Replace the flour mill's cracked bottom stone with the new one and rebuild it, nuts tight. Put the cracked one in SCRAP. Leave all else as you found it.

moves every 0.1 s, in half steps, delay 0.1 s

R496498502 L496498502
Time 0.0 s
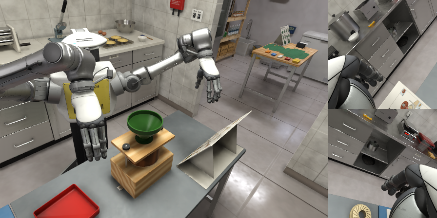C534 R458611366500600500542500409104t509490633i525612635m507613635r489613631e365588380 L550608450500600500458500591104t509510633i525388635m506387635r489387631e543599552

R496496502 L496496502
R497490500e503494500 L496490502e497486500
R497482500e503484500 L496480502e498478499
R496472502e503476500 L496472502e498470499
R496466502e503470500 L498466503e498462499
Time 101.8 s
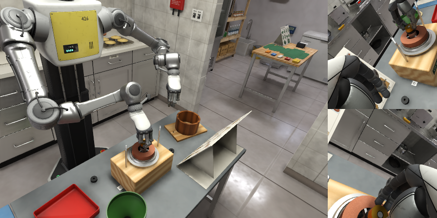C534 R490664426500600500554500416029t515529635i526574636m507573636r489543571e397622407 L520651493500600500479500598025t515470634i525429635m507429635r489456571e500611604

R497498500500466500500t502521493i499489497m500490496
R497498500500440500500t502521493r500500497e466466450
R496498498501412499500t502521493i498488497m500489496r500500497
R496498498501390499500t502521493i498489497r500500497e450428421
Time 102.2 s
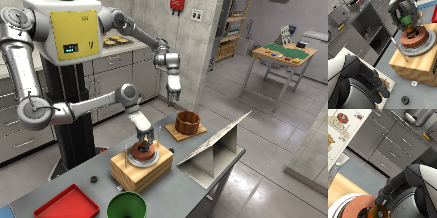C534 R490664426499600499578500437026t515531634i526572635m507573635r489543568e392619401 L520651493500600500479500598025t515470634i525429635m507429635r489456571e500611604

R496498498503378500500t502521493r500500497
R496498498503378500500t502521493r500501497
R497498500503394500500t501520494r500501497
R497498500504410499500t501521494r500501497
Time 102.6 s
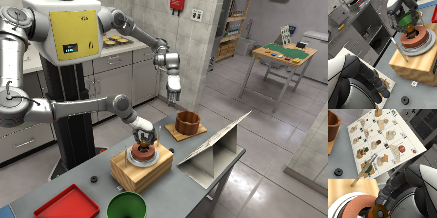C534 R490664425499600499598501517025t515531634i526572635m507573635r489544564e386601386 L520651493500600500479500598025t515470634i525429635m507429635r489456571e500611604

R497498500503418500500t502521494
R497498497503422500500t502521494r500501498
R500496497501426501500t501521494e555466517
R499496499501426501500t501521494r500502499
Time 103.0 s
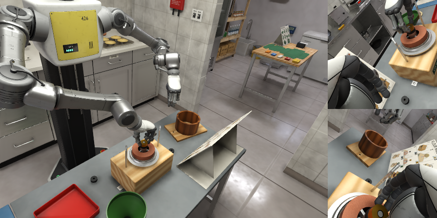C534 R490664425500600499572500569025t515531634i526572635m507572635r489545561e395580382 L520651494500600500479500598025t515470634i525429635m507429635r489456571e500611604

R499498499501412501500t501521494
R499498499501392501500t501521493
R499498501501380501500t501520493
R500498503500376503500t501520494e620508604
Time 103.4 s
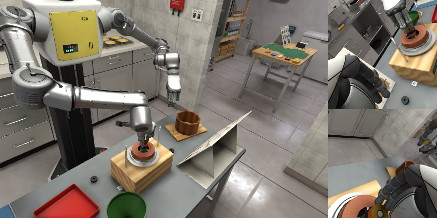C534 R490664425501600500512500599025t515532634i526573635m507573635r489547560e406584390 L520651493500600500479500598025t515470634i525429635m507429635r489456571e500611604

R500496503499376501500t501520494
R497496503499378501500t501520494
R497496503497412503500t501520494
R497496503497460503500t501520494
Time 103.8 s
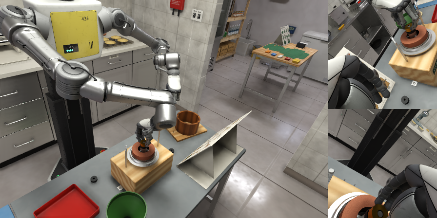C534 R491664425501600501432500573025t515531634i526573635m507573635r489547560e427585410 L520651493500600500479500598025t515470634i525429635m507429635r489456571e500611604

R496496501497490503500t501520494
Rt501520494
Rt501520494
Rt501518495i498490498m499490497
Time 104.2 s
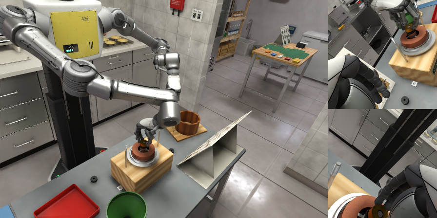C534 R491664425500600500426500567025t515531634i526573635m507573635r489547560e431585415 L520651493500600500479500598025t515470634i525429635m507429635r489456571e500611604

Rt500508498i499495499m500496499
R496498501500502500500t500499500i500500499m501500500
R496498501500506500500i500501500m501501500
R496498501500512500500e500496500
R494498500501534499500t500500499i500501500m500501500
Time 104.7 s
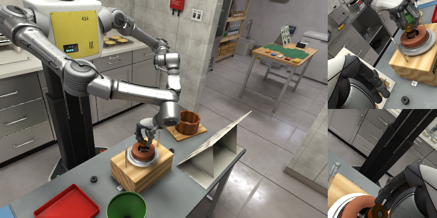C534 R491664425499600500427500568029t515529634i527574635m507574635r489547560e431585415 L520651493500600500479500598025t515470634i525429635m507429635r489456571e500611604

R494498500499564499500t500499500i500502500m500502500 L497498500
R493498498499590499500t500497500i500503500m500503500e433504423
R492498497501608499500i500502500
R492498497503618497500i499500500m499500500e399500408
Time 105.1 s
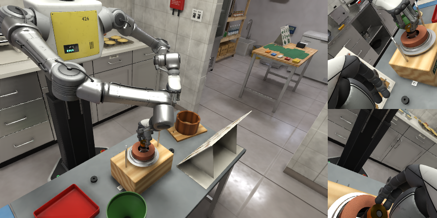C534 R491664425499600498461501592033t515527634i526576635m507576635r489547560e422585404 L520652493500600500479500598025t515470634i525429635m507429635r489456571e500611604

R494498500503620497500t500498500r500498505e396490416
R496496501503608497500t500499500
R496496501502588496500r500499506e440466454
R496498501502576496500r500499506
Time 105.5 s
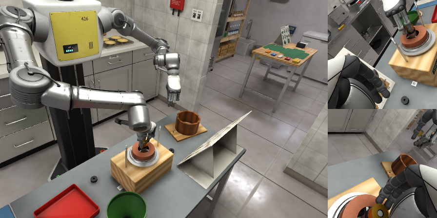C534 R490664425498600499541502591035t514525634i526577635m506576635r489545564e403583387 L519651493500600500479500598025t515470634i525429635m507429635r489456571e500611604

R494498503502572496500e467476476
R493498504503570497500r500499503e448536483
R494498505503570497500r500499502e441588495
R494500503500574497500
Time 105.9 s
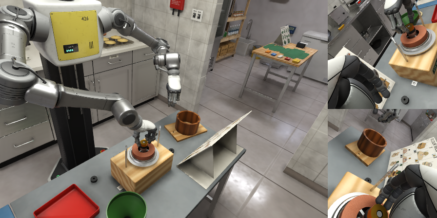C534 R490664425498600500582502558035t514525634i525576635m506576635r489544570e394579382 L520652494500600500479500598025t515470634i525429635m507429635r489456571e500611604

R496500501497590497500
R497500503497610497500
R500498503497620497500
R501498501497622497500e536594576
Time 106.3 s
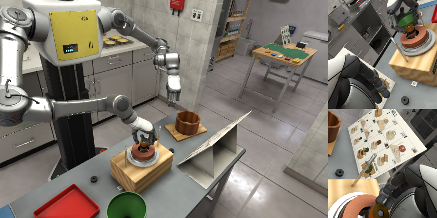C534 R489664425498600501600502497035t514525634i525576635m506577636r489543571e385603387 L520651493500600500479500598025t515470634i525429635m507429635r489456571e500611604

R500498503496622498500
R499498501496612498500e571548578
R497498503497572500500
R497498500496530501500
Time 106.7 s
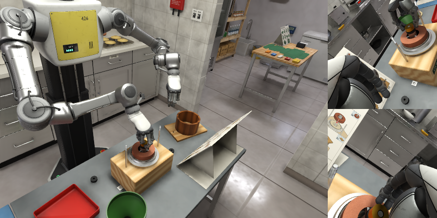C534 R490664426500600502563501423035t514525634i525576635m506576636r489543571e395619402 L520652494500600500479500598025t515470634i525429635m507429635r489456571e500611604

R496498498
hold
Rt500501500i500498500m500498500
R499498501500498500500t501504500i500495500m500495500
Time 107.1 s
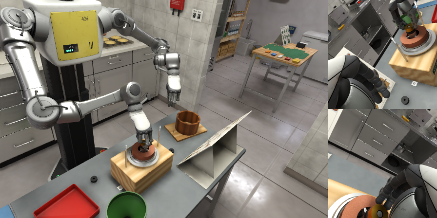C534 R490664426500600500553500415035t514525634i525576635m506576636r489543571e398620405 L520651493500600500479500598025t515470634i525429635m507429635r489456571e500612604

Ri500495500m500495500
R497498500500498500500t501504500i500495500m500499500
Rt499500500i500499500m500498499
R496498501500494500500t500508498i499495499m500495498r500500499
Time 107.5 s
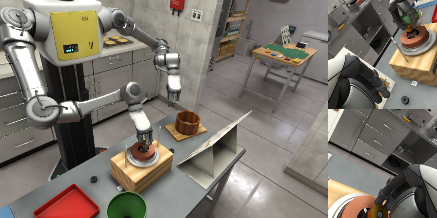C534 R490664425500600500553500415029t515528634i526573636m506574636r489543571e398620405 L520652493500600500479500598025t515470634i525429635m507429635r489456571e500611604

R496498501500488500500t501515496i499492498m500491497r500500497
R497498500500466500500t501514496e480480470
R497498500501440499500t501514496i499491497m500491497r500500497
R496498498501412499500t501513497i499492498m500492497r500500497e451448434
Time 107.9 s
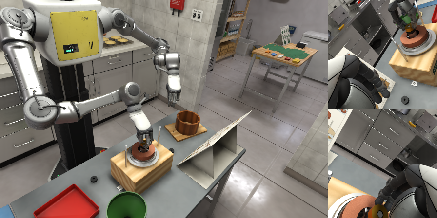C534 R490664426499600500563500422027t515530634i526572636m506573635r489543569e396618402 L520651493500600500479500598025t515470634i525429635m507429635r489456571e500611604

R496498498501390499500t501515496m500491497r500500497
R494498500501378499500t501517495i499491497r500500497e461410427
R494498500503380500500t501519494i498490497m500490496r500501497
R496498498503396500500t501519494r500501497
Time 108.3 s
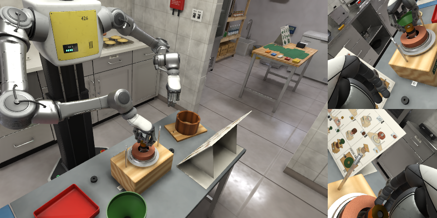C534 R490664425499600499599501486026t515530634i526572635m506572635r489543565e387604388 L520651493500600500479500598025t515470634i525429635m507429635r489456571e500611604

R497498500504414499500t501518495m500489496r500501497
R497498500503424500500t501519495m500490497r500501498
R497498497501430501500t501519495
R499498496500434500500t501519495r500502499e553452516
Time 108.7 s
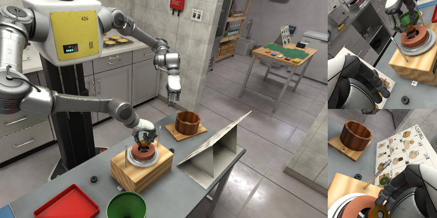C534 R490664425500600499586501551026t515530634i525572635m506572635r489545562e393581382 L520651493500600500479500598025t515470634i525429635m507429635r489456571e500611604

R499496499500434500500t501519494e524528519
R499498499501430501500t501519494e522574529
R497498497501410501500t501519494
R499498499500390503500t501519494
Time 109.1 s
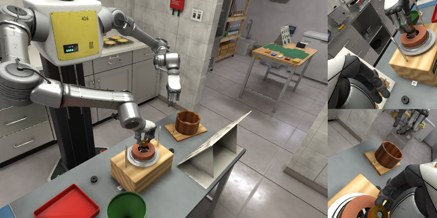C534 R490664425501600499552500585026t515530634i525572635m506572635r489547561e400581385 L520651494500600500479500598025t515470634i525429635m507429635r489456571e500611604

R500498500500380503500t500518495i499489497m500489496
R499498501500378503500t500518495
R499498501499376501500t500518495e618488617
R497498503497384503500t500518495
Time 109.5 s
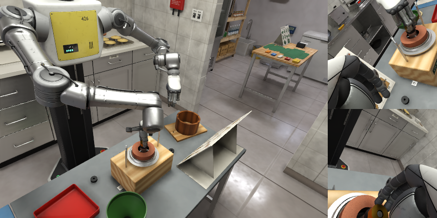C534 R491664425501600501472500596026t515530633i526572635m506572635r489547561e418587401 L520652493500600500479500598025t515470634i525429635m507429635r489456571e500611604

R497496500497426503500t500518494
R496496501497472503500t500518494
Rt500518494m500490496
Rt500519495
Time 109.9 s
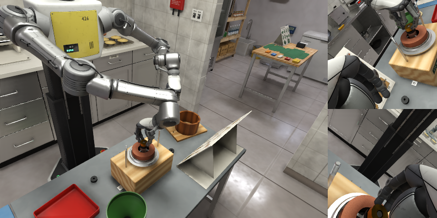C534 R491664425501600501426500567026t515530633i526572635m506572635r489547561e431585414 L520652494500600500479500598025t515470634i525429635m507429635r489456571e500611604

Rt500514496i498492498m500493497
Rt500505499i499497499m500497499
R497498500499502501500t500499500i500501500m500501500
R497498500499508501500
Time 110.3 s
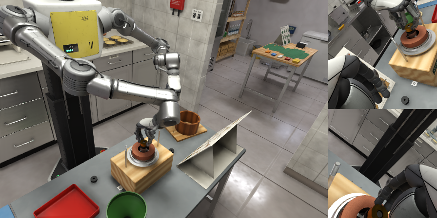C534 R491664425500600501426500567027t515530633i526572635m506572635r489547561e431585415 L520651493500600500479500598025t515470634i525429635m507429635r489456571e500611604

R494498500500516500500t500499500i500501500
R494498500499542499500t500499500m500501500e477498467
R493498498499572499500t500498500i500502500m500502500
R493498496501598499500e426500416
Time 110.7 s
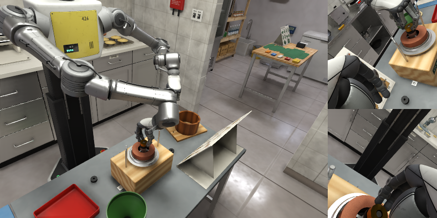C534 R491664425500600500437500578030t515528634i527574635m506574635r489547561e429584412 L520652494500600500479500598025t515470634i525429635m507429635r489456571e500611604

R492498497501612499500t500499500e408500408
R493498498501620499500t500499500m500501500r500498505e399494411
R493498501503618497500
R494496503503600497500i499500500r500499506e427476443
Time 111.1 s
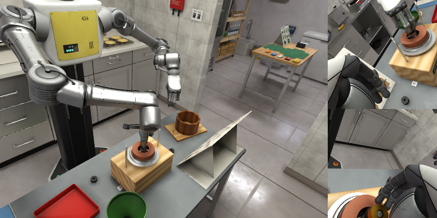C534 R490664425499600498509502600033t515527633i527576635m507576635r489546562e411583393 L520651493500600500479500598025t515470634i525429635m507429635r489456571e500611604

R494496503502580496500t500499501r500499505e459456462
R497498500502570496500r500499505
R494500500502568496500e472470479
R493500504503564497500e454532483
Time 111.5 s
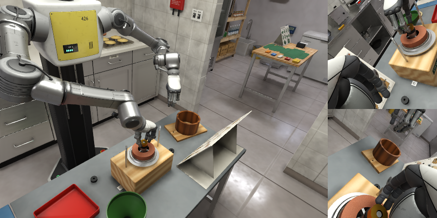C534 R490664425499600499566502575035t514525634i526576635m507576635r489544569e400574384 L520651494500600500479500598025t515470634i525429635m507429635r489456571e500611604

R491498505503562497500r500500501e444580490
R493500501500564497500
R496500501499580499500
R497500503499602499500
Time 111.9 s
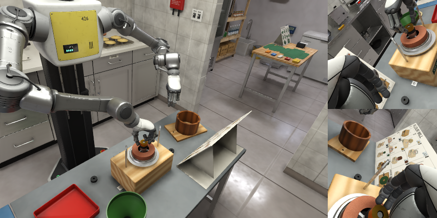C534 R490664425499600500593501537035t514525634i526576635m507576635r489544571e390585382 L520651493500600500479500598025t515470634i525429635m507429635r489456571e500611604

R499500501497616497500
R499500501497620497500e526602569
R500500503496622498500
R500500503497620500500e573558583
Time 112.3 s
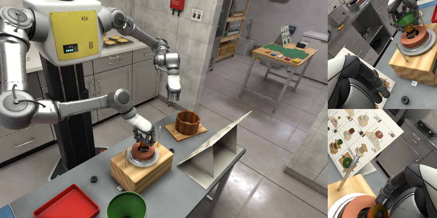C534 R490664425499600502592501461035t514525634i526576635m507576635r489544571e388609391 L520651494500600500479500598025t515470634i525429635m507429635r489456571e500611604

R497498503497586500500
R497496500494540500500
hold
hold
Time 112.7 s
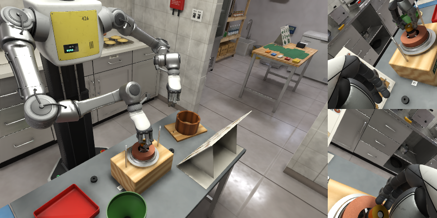C534 R490664426501600501553501415035t514525634i526576635m507576635r489544571e398617403 L520652494500600500479500598025t515470634i525429635m507429635r489456571e500611604

Rt500502500i500499500m500499500
Rt501505500i500496500m500495500
R499498501500498500500t501506500i500495500m500495500
R499498501500496500500t501505500i500498500m500495500e503492494
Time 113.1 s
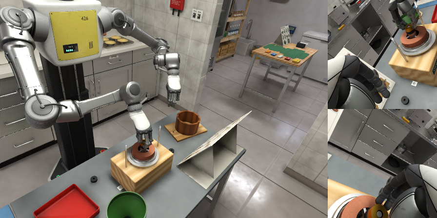C534 R490664426500600500553500415032t515527634i526575635m506575636r489544571e398617404 L520651493500600500479500598025t515470634i525429635m507429635r489456571e500611604

R497498500500494500500t500504499i500498499m500498499
R496498501500488500500t501512496i499494498m500494497r500500498
R496498501500466500500t502519494i499490497m500491496r500500497
R497498500500442500500t501518495r500500497
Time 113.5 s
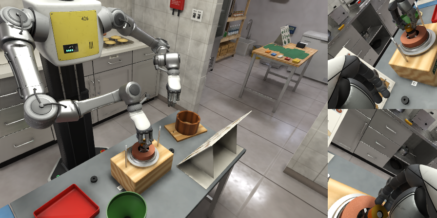C534 R490664426500600500557500418027t515530634i526573635m506573635r489544571e398616402 L520651493500600500479500598025t515470634i525429635m507429635r489456571e500611604

R496498498501412499500t501517495r500500497e454448436
R496498498503390500500t501519494i498491498m500490497r500500497
R496498498503378500500t501520494i498491498r500500497
R497498500503380500500t501520494r500500497e490390443
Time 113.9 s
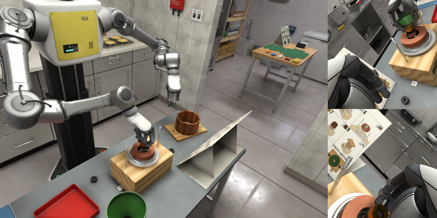C534 R490664425499600499593501464025t515531634i526572635m506572635r489544567e389606390 L520651493500600500479500598025t515470634i525429635m507429635r489456571e500611604

R497496500503400500500t501520494m500490496r500501497
R497496500504420499500t501520494r500501497
R497498500504430499500t501520494r500501497
R496498498503436500500t501520494r500501498
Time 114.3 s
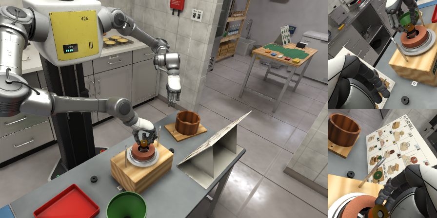C534 R490664425499600499593501536025t515531634i526572635m506572635r489545563e391584382 L520652493500600500479500598025t515470634i525429635m507429635r489456571e500611604

R497496497500442500500t501520494e560430517
R499496499499444501500t501520494m500490497r500502499
R499496499499442501500t501520494
R499498499501434501500t501520494
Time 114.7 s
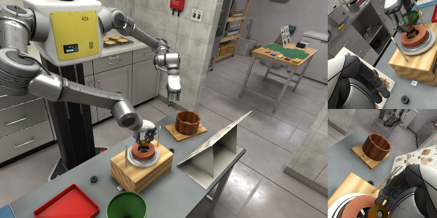C534 R490664425500600499569500573025t515531634i526572635m506572635r489546561e401570384 L520652494500600500479500598025t515470634i525429635m507429635r489456571e500612604

R499498499501412501500t501520494i498490497
R500498500500390503500t501519494
R500498503499378501500t500519494e605528591
R500498503499376501500t500519494
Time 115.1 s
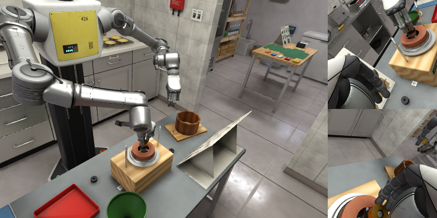C534 R490664425501600500514500599025t515531634i526573635m506572635r489547560e409582391 L520651493500600500479500598025t515470634i525429635m507429635r489456571e500611604

R499498501499376501500t500519494
R497496503498388504500t500519494e594504617
R497496503496432504500t500519494
Rt500519494
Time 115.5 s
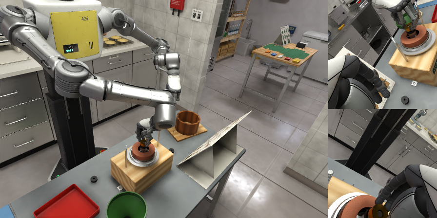C534 R491664425501600502434500575025t515531634i525573635m506572635r489547560e429583412 L520652493500600500479500598025t515470634i525429635m507429635r489456571e500611604

R494496500497496503500t500519494
Rt500519494
Rt500519494
Rt500513496i499492498m500493497
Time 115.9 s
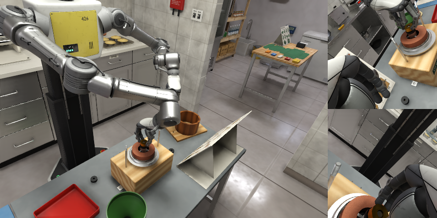C534 R491664425500600501426499567025t515531634i525573635m506572635r489547560e432583415 L520651493500600500479500598025t515470634i525429635m507429635r489456571e500611604

R496498501499500499500t500504499i500498499m500498499
R496498501499502499500t500499500i500501500m500501500
R496496501500508500500
R496498501500520500500t500499500i499501500m500501500
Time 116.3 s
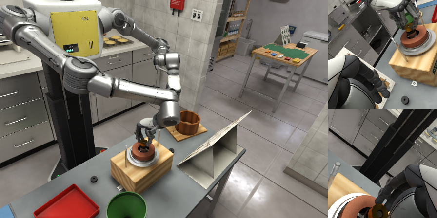C534 R491664425500600500426500567028t515530634i526574635m506573635r489547560e432583415 L520651493500600500479500598025t515470634i525429635m507429635r489456571e500611604

R494498500500546500500m500501500
R493498498500574500500t500498500i500502500m500503500e451500439
R492498497501598499500t500498500
R492498497500614497500t500498500e409492404
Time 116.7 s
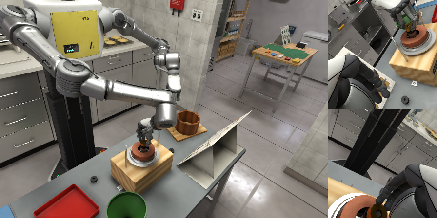C534 R491664425499600499451500587031t515528634i525576635m506575635r489547560e426583407 L520652494500600500479500598025t515470634i525429635m507429635r489456571e500611604

R492498497501620499500t500498500i500499500r500499502e401484409
R493496501503616497500i500499500r500497506e409474424
R494496503503596497500m501500500r500497507
R496496501502576496500t500499500r500498507
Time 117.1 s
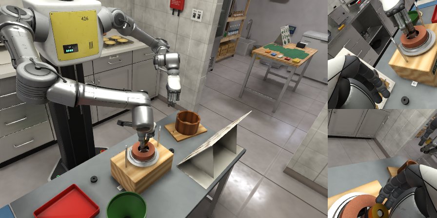C534 R490664425499600498531502595035t515526634i526576635m506577635r489546563e407579389 L519651493500600500479500598025t515470634i525429635m507429635r489456571e500611604

R497498500500564497500r500499505e485440481
R496498501500560497500
R494498500502556496500r500500502e483480488
R491498505503552497500
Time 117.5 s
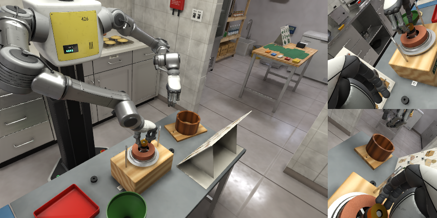C534 R490664424499600499573502568035t514525634i526576635m507577635r489543570e403566384 L520652493500600500479500598025t515470634i525429635m507429635r489456571e500612604

R490500504501550499500
R494500503500550497500
R499500501500568497500
R499500501499596499500
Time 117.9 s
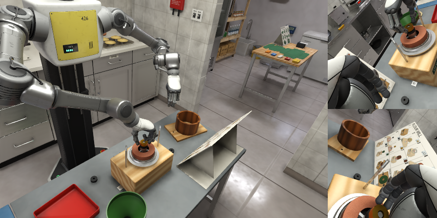C534 R490664425499600500593501537035t514525634i526576635m507577635r489543571e393579381 L519651493500600500479500598025t515470634i525429635m507429635r489456571e500611604

R499500501497616497500
R499498501497622497500e524602557
R499498501496620498500
R500498500496620498500
